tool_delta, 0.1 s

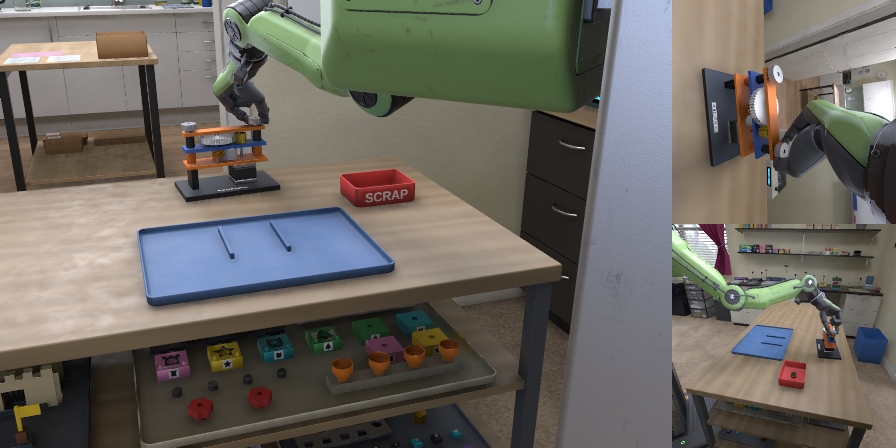R -144 260 1215, 39 80 45, -85 12 52, 10, tips 15 30 124, 15 66 126, 6 44 72, -10 40 64. Base. Camera 1245, 0 36 93, 100 1 0

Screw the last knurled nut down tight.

R498499500515528527490t502512496i503483495m500500497r500500497 B500500500
